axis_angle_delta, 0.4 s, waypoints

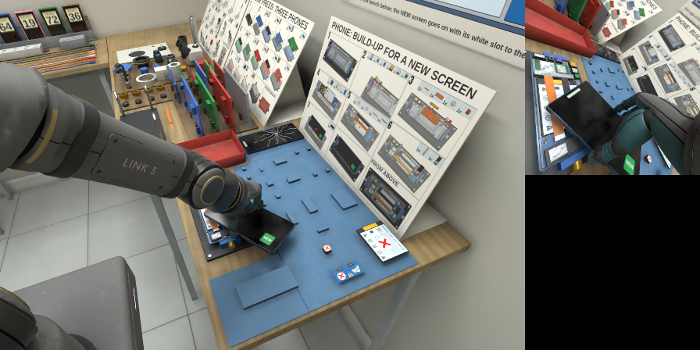R 408 160 45, 0 -1 -100, 85 53 0, 50, tips 13 -3 105, 13 83 106, 5 37 53. Base. Camera 302 -228 508, 26 70 -66, 92 -38 -5

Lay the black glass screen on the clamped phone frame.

position: -0.7 1.5 0.0; rotation: -0.01 0.03 -1.00 6.4; gripper: 3.5; thumb: 0.2 1.7 0.1; index: -0.1 -1.8 0.2; middle: 0.0 0.0 0.0
